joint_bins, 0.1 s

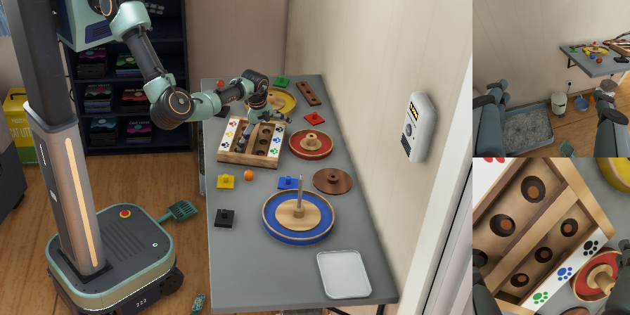R joints -12 47 100 44 -73 12, 419 -457 36, 22 -1 -98, 97 -7 22, 126, tips 0 -102 125, 12 99 131, -12 100 130. L joints -8 44 85 119 -52 -4, 516 335 138, 61 -72 -34, -78 -62 -8, 126, tips 0 75 145, 12 -74 147, -12 -74 147. Torso joints 824. Base. Camera -654 -1602 1213, 50 60 -63, 77 -64 0

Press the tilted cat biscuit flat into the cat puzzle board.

128 128 128 128 128 128 255 128 128 128 128 128 128 128 128 128 128 128 128 128 128 128 255 128 128 128 128 128 128 128 128 128 128 128 128 128
